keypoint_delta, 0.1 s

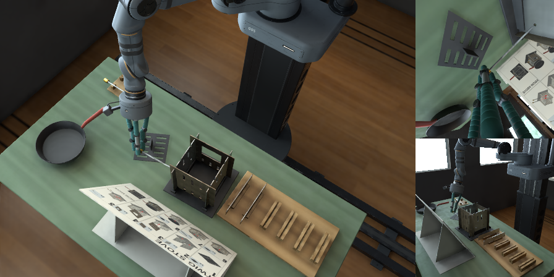R -197 1139 596, -3 89 -46, 89 -19 -41, 16. Base. Camera 1960, 3 87 49, 100 -3 0

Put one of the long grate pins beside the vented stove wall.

R504500498514497494485503507 B500500500
